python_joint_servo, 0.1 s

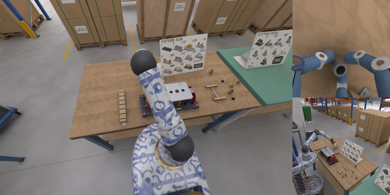R joints -22 50 -27 91 38 23 53, 673 19 23, 40 -6 -92, 19 -97 14, 21, tips 0 -22 146, 13 7 145, -16 11 146. Torso joints 522. Base. Camera 9 138 714, 54 -10 -83, -18 -98 0
arm.servo_j([-0.391, 0.870, -0.474, 1.591, 0.664, 0.402, 0.919])
arm.gripper.move(0.021)
arm.move_thumb(0.000, -0.022, 0.146)
arm.move_index(0.013, 0.007, 0.145)
arm.move_middle(-0.016, 0.011, 0.146)
torso.move(0.522)
base.move(0.000, 0.000, 0.000)

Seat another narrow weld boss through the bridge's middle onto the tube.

arm.servo_j([-0.394, 0.915, -0.525, 1.477, 0.621, 0.590, 0.982])
arm.gripper.move(0.047)
arm.move_thumb(0.000, -0.032, 0.146)
arm.move_index(0.027, 0.015, 0.147)
arm.move_middle(-0.027, 0.016, 0.147)
